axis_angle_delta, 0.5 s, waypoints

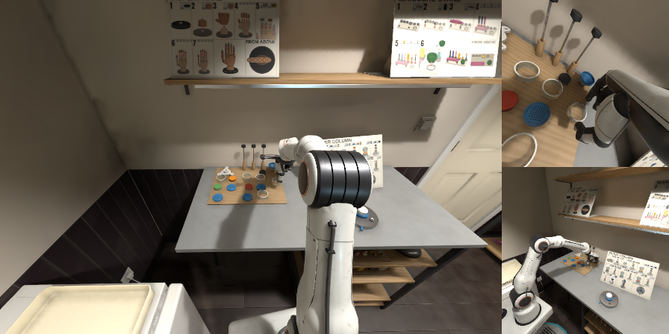R 742 -138 957, 0 -1 -100, 96 -26 0, 39, tips 21 25 168, 21 108 169, 9 62 105, -14 57 94, -30 56 85. Base. Camera 30 141 1553, 81 -14 -57, -17 -99 0

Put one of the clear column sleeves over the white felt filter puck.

position: 0.5 0.2 -0.6; rotation: 0.18 -0.88 0.43 1.0; gripper: 3.9; thumb: 0.0 0.0 0.0; index: 0.0 0.0 0.0; middle: 0.0 0.0 0.0; ring: 0.0 0.0 -0.1; little: 0.0 0.0 0.0
base: 0.0 0.0 0.0
